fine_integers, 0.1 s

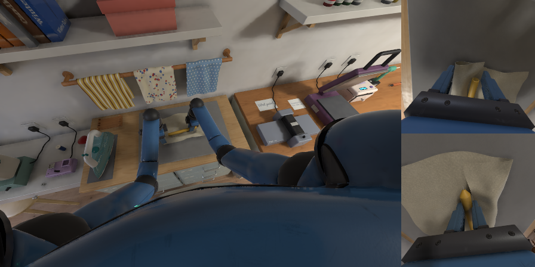R 563 -57 884, -2 22 -98, -100 -8 0, 20. L 520 128 914, 0 1 -100, 100 8 0, 62. Base. Camera 94 -15 1663, 47 -11 -88, -23 -97 0
56293,-5744,88418,-21926,20237,2428,2049,52004,12796,91409,-21291,-23051,-54,6222,0,0,0

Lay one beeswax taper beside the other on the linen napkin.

56221,-5711,88484,-21983,20296,2372,3549,51986,12828,91419,-21290,-23051,-52,6222,-16,-1,0
